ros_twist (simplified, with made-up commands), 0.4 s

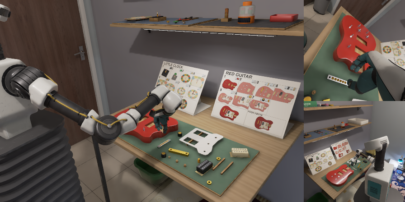R 480 -432 879, 9 -3 -100, 38 92 1, 27, tips 15 27 124, 24 67 125, 6 69 125, -10 40 66, -21 39 59. Base. Camera -356 -1018 1504, 72 55 -41, 58 -81 -8

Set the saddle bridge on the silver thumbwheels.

twist: {linear: {x: -0.005, y: -0.013, z: -0.093}, angular: {x: 0.06, y: 0.15, z: 0.37}}
gripper: {position: 0.017}
thumb: {thumb_x: -0.002, thumb_y: -0.005, thumb_z: 0.003}
index: {index_x: 0.002, index_y: 0.005, index_z: 0.001}
middle: {middle_x: 0.000, middle_y: -0.001, middle_z: 0.001}
ring: {ring_x: 0.000, ring_y: -0.001, ring_z: 0.002}
little: {little_x: -0.001, little_y: 0.000, little_z: 0.002}
cmd_vel: {linear: {x: 0.000, y: 0.000}, angular: {z: 0.000}}
